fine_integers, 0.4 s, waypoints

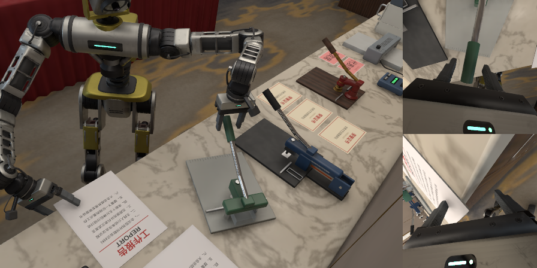R 558 -73 836, 0 67 -74, 0 -74 -67, 108. L 368 434 1074, -3 -1 -100, 27 -96 0, 60. Camera 1113 238 1742, -72 11 -69, 3 99 13
55781,-7277,83553,-24027,-29,-25,10789,36799,43384,107370,31087,4215,-514,6036

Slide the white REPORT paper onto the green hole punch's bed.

54556,-8427,83784,-24083,-41,23,10200,36837,43398,107357,31094,4199,-302,6036
